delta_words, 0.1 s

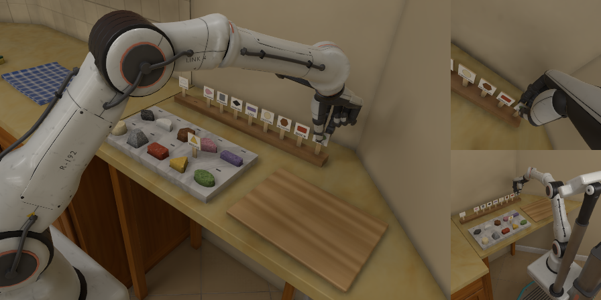R 294 512 804, 3 100 4, 62 -5 78, 0, tips 21 56 176, 33 77 178, 9 77 178, -14 57 89, -30 56 80. Base. Camera 604, 2 58 81, 100 -4 0

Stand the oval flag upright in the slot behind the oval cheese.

R right 1 up 14t501510497i499495498m500496498r500500496l501501497 B500500500
